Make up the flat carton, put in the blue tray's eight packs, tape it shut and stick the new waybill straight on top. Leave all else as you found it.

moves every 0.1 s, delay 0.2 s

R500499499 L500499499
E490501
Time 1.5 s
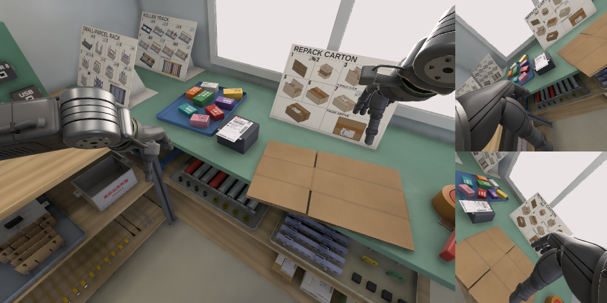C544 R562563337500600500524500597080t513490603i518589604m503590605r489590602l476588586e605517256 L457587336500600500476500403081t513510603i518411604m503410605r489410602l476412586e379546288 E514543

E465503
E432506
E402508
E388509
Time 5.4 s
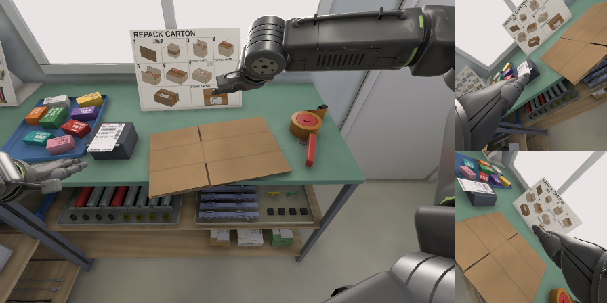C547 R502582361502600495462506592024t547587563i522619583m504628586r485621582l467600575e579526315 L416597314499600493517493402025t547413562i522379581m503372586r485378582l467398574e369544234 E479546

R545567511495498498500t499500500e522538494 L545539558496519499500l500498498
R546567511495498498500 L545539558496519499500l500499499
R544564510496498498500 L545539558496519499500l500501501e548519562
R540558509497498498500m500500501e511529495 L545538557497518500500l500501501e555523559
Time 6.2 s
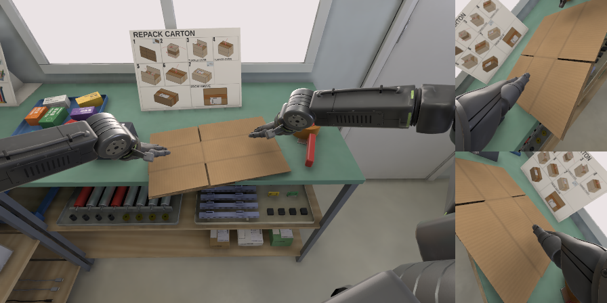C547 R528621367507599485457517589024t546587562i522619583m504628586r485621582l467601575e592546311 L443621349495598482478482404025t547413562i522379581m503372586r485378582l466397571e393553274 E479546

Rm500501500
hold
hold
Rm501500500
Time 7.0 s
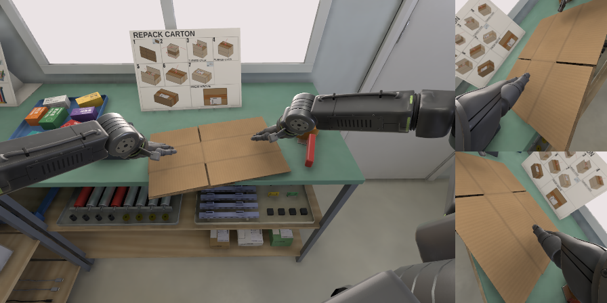C547 R529623367507599485457517589024t546587562i522619583m504628587r485621582l467601575e592548311 L445623351496599483475483405025t547413562i522379581m503372586r485378582l466397571e397556277 E479546

Rm500499500
Ri500502497m500503496
Ri500502498
R499500499 L500501498
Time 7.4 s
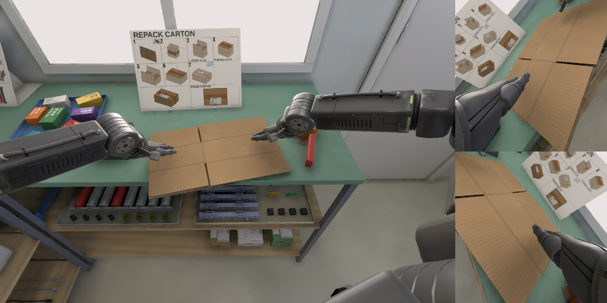C547 R529623367507599485457517589022t546587562i523620583m503624591r485621582l467601575e593548311 L445623351496599483475483405025t547413562i522379581m503372586r485378582l466397571e397556277 E479546

R499510499 L500510498
R500520499i500501498 L500520498
R501526498 L500526497
R501526497i500499500m500499500 L499526496
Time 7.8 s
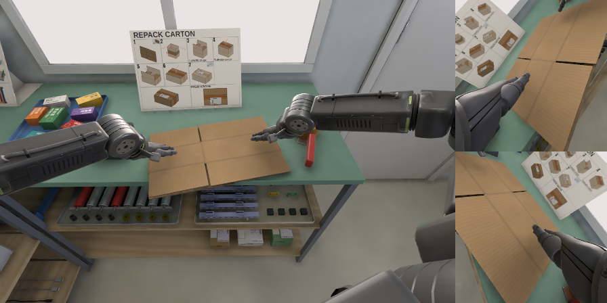C547 R529624367507599485457517589024t546587562i523622580m503626589r485621582l467601575e592548311 L445624351496599483475483405025t547413562i522379581m503372586r485378582l466397571e397556278 E479546

R502522495500500500500i500499501m500503497 L498523494
R502518493 L498518493
R504513493m500504495 L499514494
R506511494499501500500m501497503 L501510498499501500500m501501501
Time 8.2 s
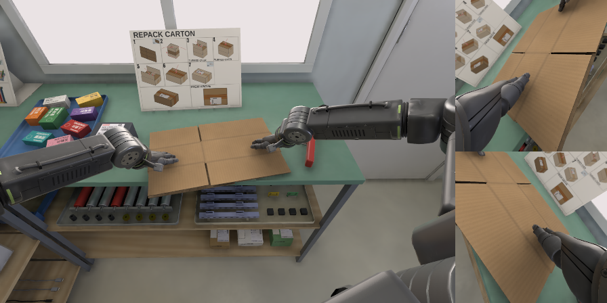C547 R530632367507599485457517589024t546587562i522621581m503627588r485621582l467601575e591551312 L445632350496599483475483405025t547413562i522379581m503371585r485378582l466397571e398561277 E479546

R512509496498504499500m501497503 L508508507499503500500
R519507497498507499500 L515505516499506500500m501502503
R525507497497509499500 L521504522498509501500m502504506
R528506498497510499500m497495505 L524503524498510501500m504505507
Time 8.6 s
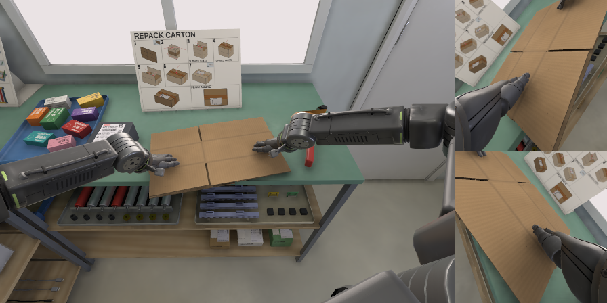C546 R532634366506599487458514590026t546587562i522621581m507632582r486622582l467601575e592553312 L446635351496599485474484405027t547413562i522379581m501368581r485378582l466397571e399563279 E479546

R523503499m496495505 L521500520498508501500m504505506
R516500500496506498500m491494505r499500501 L515498514i501501501m505505507
R507493502m494494505 L509491510m506506507e514495508
R502484505m493494505r499499501 L505482508m506507508e509489506
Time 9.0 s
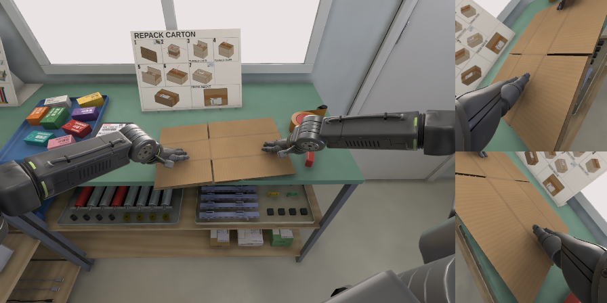C546 R538634366504599487465513593026t546587562i523621581m511632581r486622581l467601575e596553308 L452635358494599486466485407027t547413562i522379581m501368581r485378581l466397571e406565283 E479546

R499469505m493493506r499500500 L503468506m505506506e505482506
R499459503m493496504r500501499 L502458503m502505505e499478502
R499464499m499501501r501500500e503488496 L501464500m498499499
R499477498m502503499r501500500 L500477498500501500500m497497497
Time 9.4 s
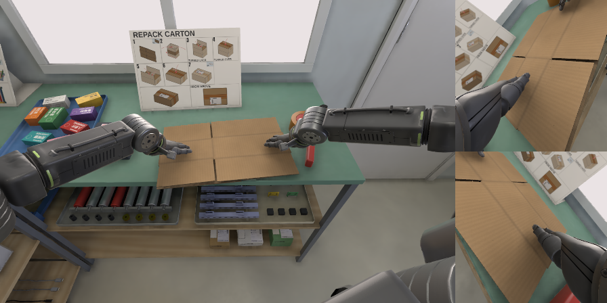C547 R539629366505599484468517593023t546587562i523621581m502626586r484622582l467601575e597552306 L453629360494599484465483408023t547413562i523380582m507374589r485378581l466397571e409562284 E479546

Rr500500499 Lm497496496
Rm502501499r500499500
Rr500499500
hold
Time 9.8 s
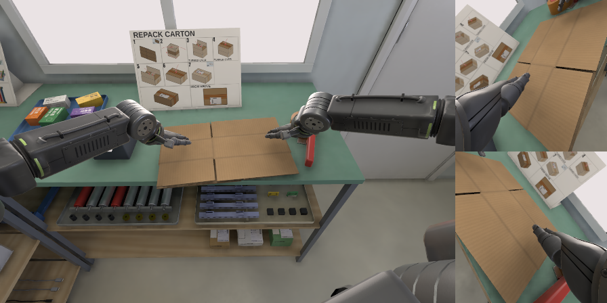C547 R539622367506599484468517593025t546587562i523621581m503628586r485622581l467601575e598549305 L454621361494599484464483408025t547413562i523380582m504372586r485378581l466397571e408558284 E479546

hold
hold
R499499498r500500501 L499499498
hold
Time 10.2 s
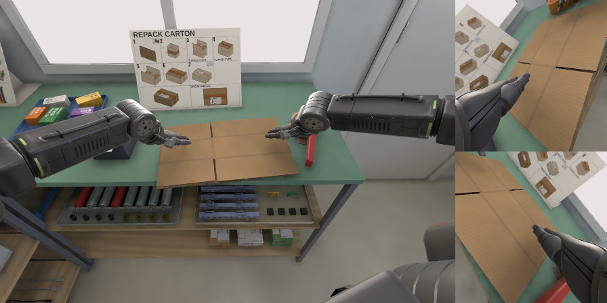C547 R539621367506598484468517593025t546587562i523621581m504629585r485621582l467601575e598549305 L454621361494599484464483408025t547413562i523380582m504371586r485378581l466397571e408557284 E479546

Rr500501500
hold
hold
R500497499r500500499 L499498498
R500492499r500501499e499493501 L499493498e502494501
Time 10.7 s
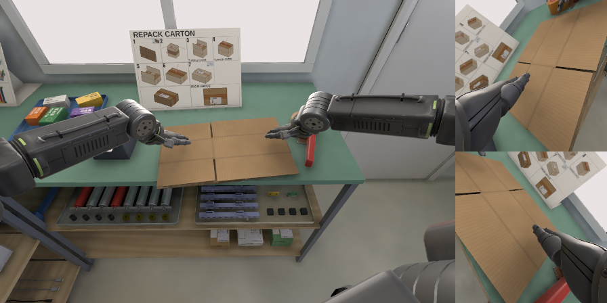C547 R539622366506598484468517593025t546587562i523621581m504629585r485622581l467601575e598549305 L453621360494599484464483408025t547413562i523380582m504371586r485378581l466397571e408557284 E479546

R500484499r500500499e499485501 L499485498e501485500
R500475498r500499501e499476501 L500475498e502476501
R500468498e499470501 L500468498e502471501
R499463498e500468500 L500462498e501468501
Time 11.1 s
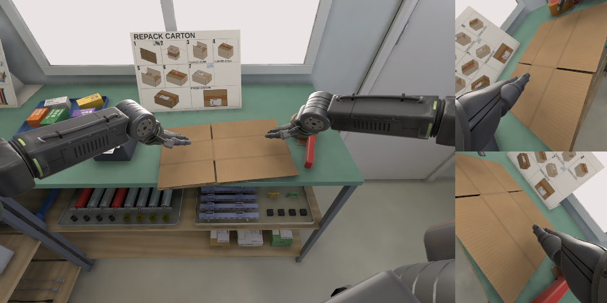C547 R539622366506598484468517593025t546587562i523621581m504629585r485622581l467601575e598550305 L453622360494598484464483408025t547413562i523380582m504371586r485378581l466397571e408558284 E479546

R499463499e499468501 L499463498e501468501
R499465499e499469501 L499465499e501469500
R499467499e499469501 L499468499e502470501
R500469499e499469501 L500469499e502471501
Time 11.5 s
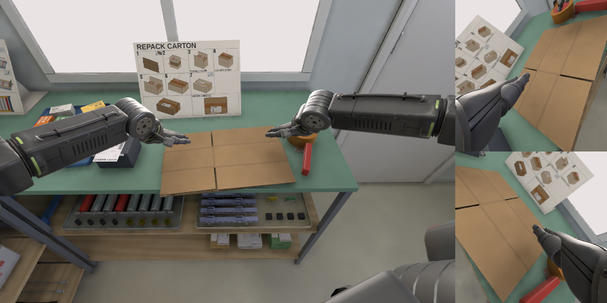C547 R539620366506598484468517593025t546587562i523621581m504629585r485621582l467601575e598550305 L453620360494599484464483408025t547413562i523380582m504371586r485378581l466397571e408558284 E479546

R500471498e499471501 L500471498e502473501
R500471498e499471501 L500471498e502473501
R499473498e498471502 L499474498e503474501
R499479499e497474503 L499480499e503478501
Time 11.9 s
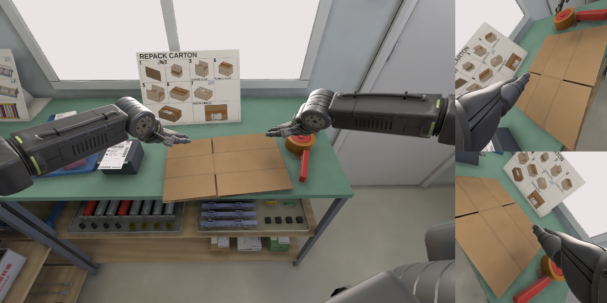C547 R539620366506598484468517593025t546587562i523621581m504629585r485621582l467601575e599550304 L454620360494599484464483408025t547413562i523380582m504371586r485378581l466397571e408558284 E479546

Re497482503 L499488498
hold
hold
hold
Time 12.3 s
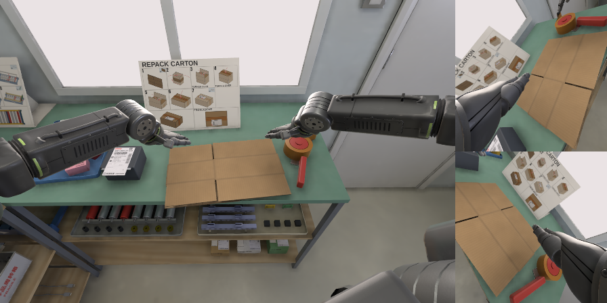C547 R539621366506598484468517593025t546587562i523621581m504629585r485621582l467601575e598549305 L453621360494599484464483408025t547413562i523380582m504371586r485378581l466397571e408557284 E479546

hold
B500499500
B501490500
L500499499 B503477500
B505464501
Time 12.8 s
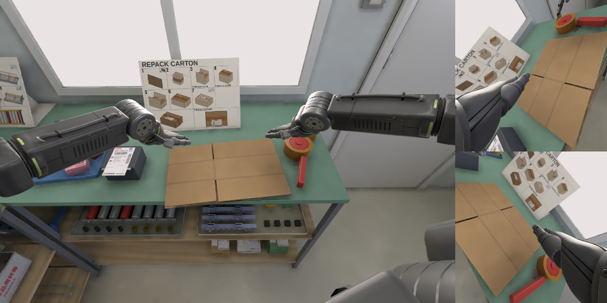C547 R539621366506598484468517593025t546587562i523621581m504629585r485621582l467601575e598548305 L453621360494599484464483408025t547413562i523380582m504371586r485378581l466397571e408557284 E479546

B506457501
B506457501
B504466500
B502481500
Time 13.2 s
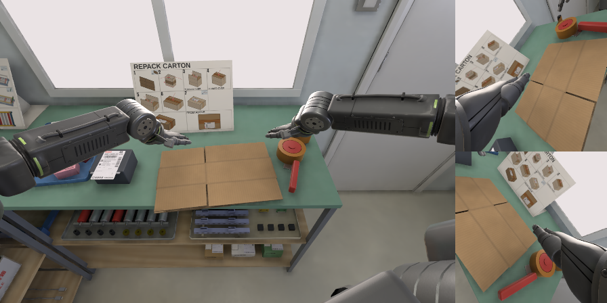C547 R540621367506598484468517593025t546587562i523621581m504629585r485621582l467601575e599548305 L454621361494599484464483408025t547413562i523380582m504371586r485378581l466397571e409557285 E479546

hold
hold
hold
hold
